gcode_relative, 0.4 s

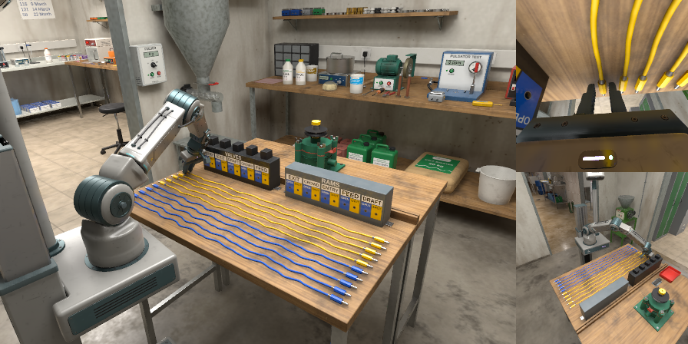R 570 460 21, -8 50 -86, -99 -14 1, 22. Base. Camera -186 -860 664, 61 68 -41, 73 -68 -4

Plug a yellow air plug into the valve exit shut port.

G91 G1 X0.2 Y-0.1 Z-6.4 A-0.2 B0.0 C-0.3 S22.0
